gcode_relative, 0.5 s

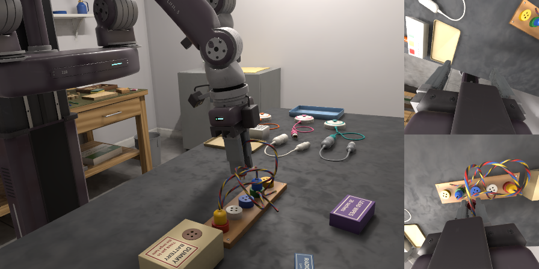R 567 -60 90, 11 5 -99, -3 -100 -6, 21. L 422 159 182, 0 0 -100, 13 -99 0, 94. Camera 816 -615 341, -49 82 -29, 87 50 -6

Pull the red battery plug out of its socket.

T1 G91 G1 X26.9 Y-6.1 Z-27.8 A-1.5 B-3.4 C8.9 S0.4
